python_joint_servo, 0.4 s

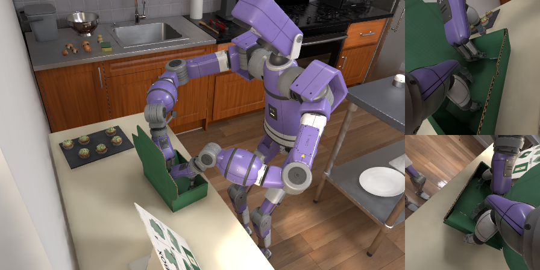R joints 97 30 -85 80 88 -72 -41, 518 -92 902, -1 -34 -94, 1 94 -34, 43, tips 15 16 124, 21 74 125, 4 74 125, -12 69 122. L joints 70 34 -64 99 47 -59 15, 514 36 868, 1 0 -100, -73 69 -1, 52, tips 15 -13 125, 21 -80 126, 4 -80 126, -12 -81 121. Torso joints 460. Base. Camera 947 782 1772, -46 -65 -60, -84 54 5
right.servo_j([1.691, 0.528, -1.481, 1.403, 1.541, -1.259, -0.719])
right.gripper.move(0.043)
right.move_thumb(0.015, 0.016, 0.124)
right.move_index(0.021, 0.074, 0.125)
right.move_middle(0.004, 0.074, 0.125)
right.move_ring(-0.012, 0.069, 0.122)
left.servo_j([1.229, 0.589, -1.110, 1.736, 0.824, -1.024, 0.261])
left.gripper.move(0.052)
left.move_thumb(0.015, -0.013, 0.125)
left.move_index(0.021, -0.080, 0.126)
left.move_middle(0.004, -0.080, 0.126)
left.move_ring(-0.012, -0.081, 0.121)
torso.move(0.460)
base.move(0.000, 0.000, 0.000)

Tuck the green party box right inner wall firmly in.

right.servo_j([1.690, 0.520, -1.485, 1.385, 1.536, -1.261, -0.729])
right.gripper.move(0.029)
right.move_thumb(0.016, 0.029, 0.123)
right.move_index(0.021, 0.068, 0.124)
right.move_middle(0.004, 0.071, 0.124)
right.move_ring(-0.012, 0.068, 0.122)
left.servo_j([1.209, 0.584, -1.120, 1.712, 0.805, -0.997, 0.257])
left.gripper.move(0.037)
left.move_thumb(0.018, -0.026, 0.124)
left.move_middle(0.004, -0.081, 0.126)
